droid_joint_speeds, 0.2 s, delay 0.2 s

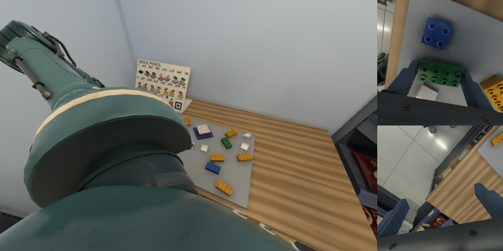R joints 112 35 -80 113 -64 103 -97, 346 -102 388, 0 0 -100, 0 100 0, 110. L joints 52 120 -115 110 90 -28 -63, 70 567 24, 0 1 -100, 74 67 1, 70. Torso joints 502. Base. Head 60 43. Camera 70 72 574, 36 63 -69, 87 -50 0

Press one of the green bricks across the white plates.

[0.00, 0.00, 0.00, 0.00, 0.00, 0.00, 0.00, 0.00, 0.00, -0.01, 0.00, 0.00, 0.00, 0.00, 0.00, 0.73, 0.000, 0.000, 0.000, 0.00, 0.00, 0.00]
